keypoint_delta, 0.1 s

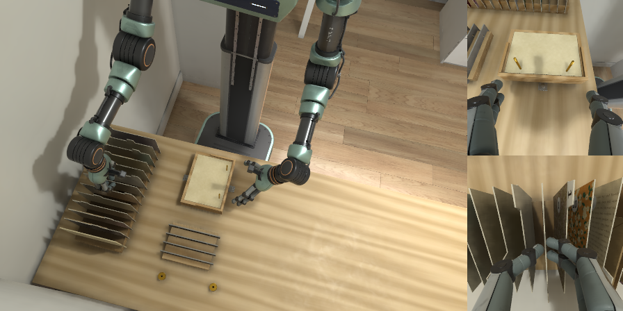R -344 1105 420, 1 100 4, -23 4 -97, 3, tips 0 -11 145, 12 10 146, -12 10 146. L 89 1163 444, -60 79 14, 23 0 97, 126, tips 0 75 145, 12 -74 147, -12 -74 147. Base. Camera 1245, 4 90 42, 100 -5 0

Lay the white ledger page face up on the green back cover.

R500503501500500497502500506t500504500i500497500m500497500 L500500500 B500500500
